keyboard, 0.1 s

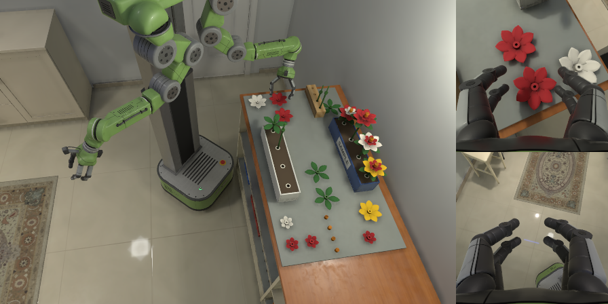R -581 1099 595, -57 78 -25, -41 0 91, 40, tips 18 -28 146, 18 28 147, -18 28 147, -18 -28 147. L 310 1242 1157, -16 82 -56, -96 1 28, 84, tips 18 50 147, 18 -50 147, -18 -50 147, -18 50 146. Base. Camera 1314, 2 85 53, 100 -2 0

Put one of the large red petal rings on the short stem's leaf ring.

L> a1 f3 w2 x1
